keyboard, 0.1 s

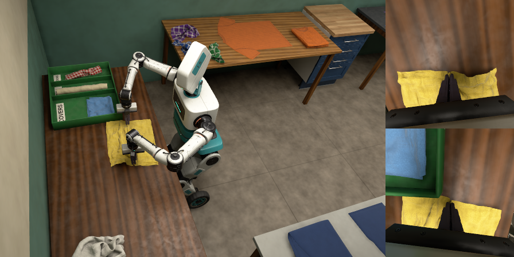R -255 1593 1422, 0 100 0, 97 0 24, 2. L -172 1593 1096, 0 100 0, -97 0 -24, 2. Base. Camera 1606, 9 74 66, 99 -12 0

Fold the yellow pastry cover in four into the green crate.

R> x2 L> x2
